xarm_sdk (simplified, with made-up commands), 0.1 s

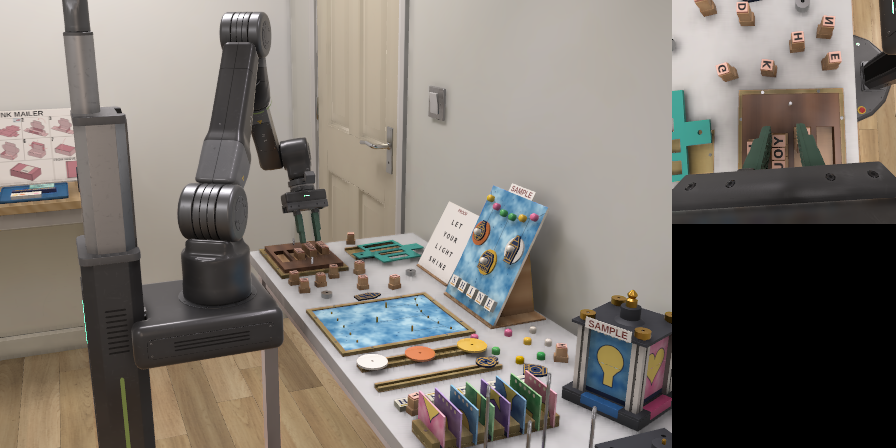R 356 268 76, 2 -39 -92, -100 -6 0, 30. Base. Camera -216 -1478 653, 33 90 -28, 94 -35 -1
arm.set_servo_cartesian([355.9, 267.6, 76.0, 179.8, -23.0, -86.5])
arm.set_gripper_position(232)
base.move(0.0, 0.0, 0.0)

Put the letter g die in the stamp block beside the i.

arm.set_servo_cartesian([394.8, 227.2, 77.2, 179.9, -13.8, -81.5])
base.move(0.1, 0.0, 0.0)
